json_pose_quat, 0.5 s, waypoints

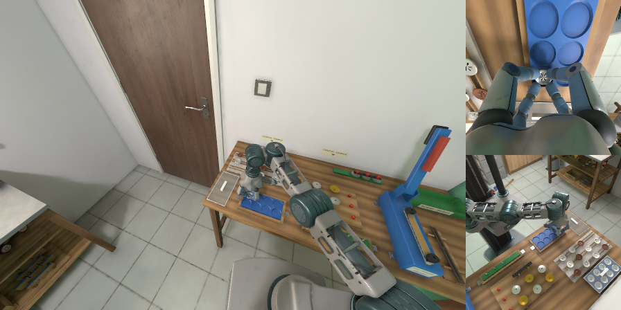R 453 155 36, 0 0 -100, -53 85 0, 23, tips 0 -22 156, 21 0 156, 0 20 156, -21 0 156. Base. Camera 21 175 713, 71 11 -70, 15 -99 0
{"arm": {"position": [0.453, 0.155, 0.036], "rotation": [0.000, -0.278, 0.961, 0.000], "gripper": 0.023, "thumb": [0.000, -0.022, 0.156], "index": [0.021, 0.000, 0.156], "middle": [0.000, 0.020, 0.156], "ring": [-0.021, 0.000, 0.156]}, "base": [0.000, 0.000, 0.000]}

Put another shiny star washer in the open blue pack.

{"arm": {"position": [0.483, 0.166, 0.063], "gripper": 0.041, "thumb": [0.000, -0.030, 0.158], "index": [0.030, 0.000, 0.157], "middle": [0.000, 0.030, 0.157], "ring": [-0.030, 0.000, 0.157]}}
